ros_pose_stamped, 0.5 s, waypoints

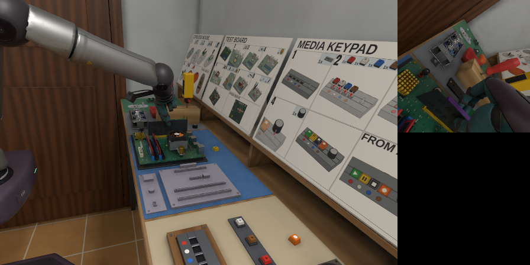R 591 129 71, 33 10 -94, -1 100 10, 11, tips 15 34 125, 23 60 126, 6 60 126, -10 43 56, -22 42 51. Base. Camera 404 -673 372, 34 86 -38, 94 -34 6
pose: {position: {x: 0.5912, y: 0.1289, z: 0.0706}, orientation: {x: 0.003, y: 0.985, z: 0.049, w: 0.166}}
gripper: {position: 0.0109}
thumb: {thumb_x: 0.0146, thumb_y: 0.0342, thumb_z: 0.1247}
index: {index_x: 0.0233, index_y: 0.0599, index_z: 0.1260}
middle: {middle_x: 0.0061, middle_y: 0.0603, middle_z: 0.1258}
ring: {ring_x: -0.0105, ring_y: 0.0428, ring_z: 0.0557}
little: {little_x: -0.0220, little_y: 0.0416, little_z: 0.0508}
base: {forward: 0.0000, left: 0.0000, turn_left: 0.000}

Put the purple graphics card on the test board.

pose: {position: {x: 0.5914, y: 0.1285, z: 0.0712}, orientation: {x: 0.003, y: 0.985, z: 0.049, w: 0.166}}
gripper: {position: 0.0227}
thumb: {thumb_x: 0.0145, thumb_y: 0.0280, thumb_z: 0.1243}
index: {index_x: 0.0237, index_y: 0.0653, index_z: 0.1255}
middle: {middle_x: 0.0061, middle_y: 0.0659, middle_z: 0.1253}
ring: {ring_x: -0.0103, ring_y: 0.0404, ring_z: 0.0618}
little: {little_x: -0.0211, little_y: 0.0393, little_z: 0.0560}
